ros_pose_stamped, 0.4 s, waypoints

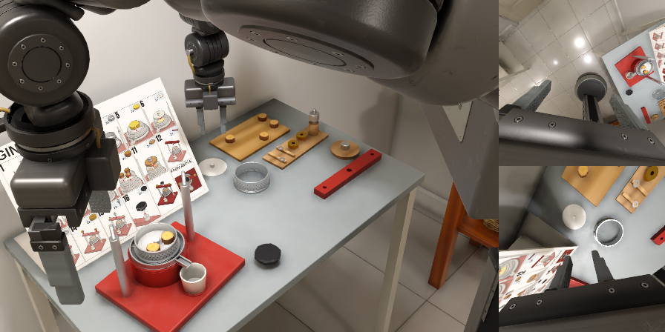R 490 -437 168, 0 0 -100, -100 -9 0, 37. L 547 283 518, 0 0 -100, 0 -100 0, 110. Base. Camera 375 672 909, 2 -79 -61, -100 -1 -2
right_pose: {position: {x: 0.4903, y: -0.4372, z: 0.1685}, orientation: {x: -0.738, y: 0.675, z: -0.001, w: 0.001}}
right_gripper: {position: 0.0373}
left_pose: {position: {x: 0.5468, y: 0.2833, z: 0.5181}, orientation: {x: 1.000, y: 0.000, z: 0.000, w: 0.000}}
left_gripper: {position: 0.1100}
base: {forward: 0.0000, left: 0.0000, turn_left: 0.000}

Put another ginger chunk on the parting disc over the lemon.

right_pose: {position: {x: 0.4050, y: -0.5621, z: 0.1608}, orientation: {x: -0.765, y: 0.644, z: 0.001, w: -0.001}}
left_pose: {position: {x: 0.5468, y: 0.2833, z: 0.5179}, orientation: {x: 1.000, y: 0.000, z: 0.000, w: 0.000}}
